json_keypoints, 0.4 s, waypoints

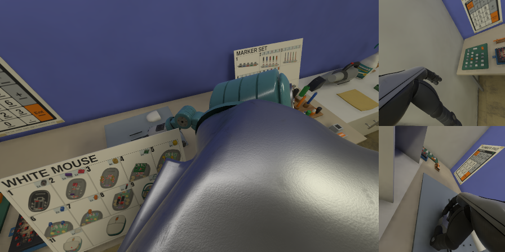R 342 -356 831, 13 4 -99, 95 27 14, 19, tips 16 23 106, 17 71 108, 6 43 74. L 400 459 1194, 0 0 -100, -100 0 0, 96, tips 15 12 123, 21 -106 124, 4 -106 125. Base. Head -69 51. Camera 78 -71 1409, 23 -59 -78, -93 -36 0
{"right": {"points": [326.0, -360.7, 949.8, 323.3, -361.3, 828.2, 360.7, -350.6, 833.7], "thumb": [16.5, 22.8, 106.0], "index": [16.8, 71.2, 107.6], "middle": [6.2, 43.1, 73.8]}, "left": {"points": [399.7, 458.9, 1314.5, 341.6, 458.9, 1194.5, 457.6, 458.9, 1194.4], "thumb": [15.1, 12.0, 123.1], "index": [21.2, -105.7, 124.2], "middle": [4.1, -106.2, 125.3]}, "base": [0.0, 0.0, 0.000], "head": [-1.203, 0.891]}

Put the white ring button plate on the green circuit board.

{"right": {"points": [325.9, -360.7, 949.9, 327.4, -360.1, 829.0, 356.5, -351.8, 833.2], "thumb": [17.5, 27.8, 106.0], "index": [17.5, 62.7, 107.6], "middle": [6.2, 43.5, 74.0]}, "left": {"points": [399.8, 458.7, 1314.5, 341.6, 458.6, 1194.6, 457.6, 458.7, 1194.5]}}
